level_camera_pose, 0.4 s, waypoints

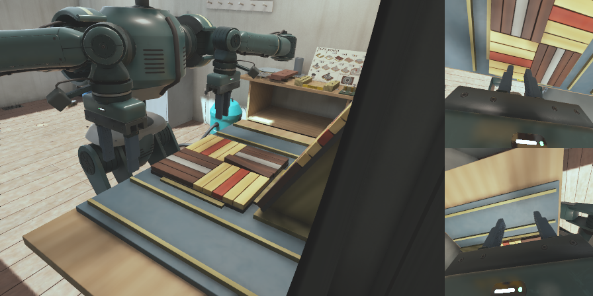R -179 262 470, 1 100 1, -84 0 54, 60. L 15 269 801, 0 100 1, -54 1 -84, 23. Base. Camera 436, 3 43 90, 100 -6 0
R455565368501600501416500554060 L504567450500600501446501416023 B500500500

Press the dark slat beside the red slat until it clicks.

R455566368 L504587441500600501446501416006
